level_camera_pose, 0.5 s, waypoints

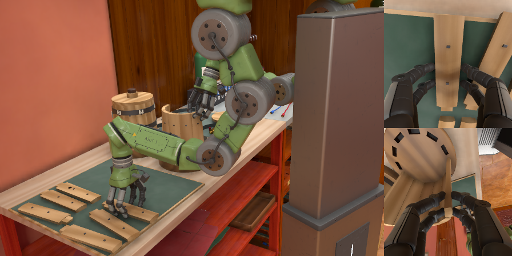R -4 434 1339, -38 88 -30, 57 -3 -82, 6, tips 19 -10 146, 18 12 146, -18 12 146, -18 -11 146. L -229 620 1014, 0 100 0, -53 0 -85, 49, tips 18 32 146, 18 -32 146, -18 -32 146, -18 34 146. Base. Camera 643, -2 34 94, 100 5 0
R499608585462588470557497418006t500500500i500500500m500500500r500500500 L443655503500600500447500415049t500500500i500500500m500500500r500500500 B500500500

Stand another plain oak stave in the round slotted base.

R499608585462588470557496418016t500493500i500507500m500507500r500493500 L443655504500600500447500415042t500494499i500508499m500508499r500489499
